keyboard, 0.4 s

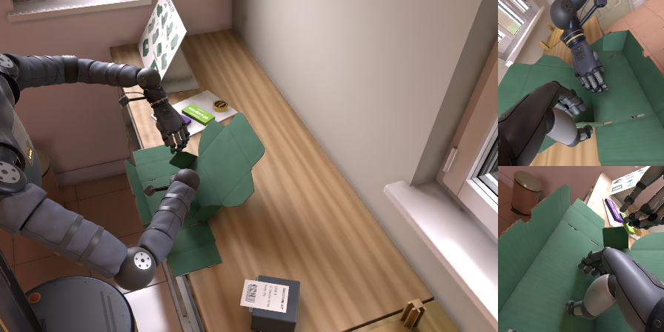R -179 1108 999, 0 100 1, -29 -1 96, 62, tips 15 9 124, 21 87 126, 4 85 125, -13 87 121, -27 89 109. L -215 1005 1150, 6 100 -2, -61 5 79, 28, tips 15 -25 124, 21 -67 125, 4 -69 125, -12 -69 122, -28 -71 109. Base. Camera 1945, 3 69 73, 100 -4 0

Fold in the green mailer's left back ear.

L> d3 f11 s2 i4 e18 l1 x1 thumb 0 4 1 index 0 -3 1 middle 0 -1 0
